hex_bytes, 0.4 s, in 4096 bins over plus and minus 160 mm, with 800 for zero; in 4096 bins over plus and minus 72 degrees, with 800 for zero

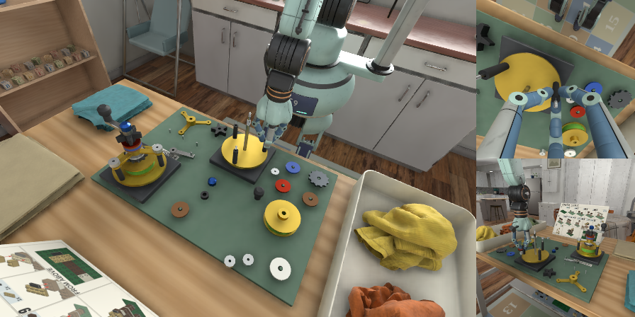R 119 460 483, -1 100 0, 79 1 -61, 10, tips 0 -13 146, 12 6 147, -10 7 147. Base. Camera 553, 6 75 66, 100 -8 0

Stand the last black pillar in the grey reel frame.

800800800800800800D0480078780F87184380478C83B7FA800800800
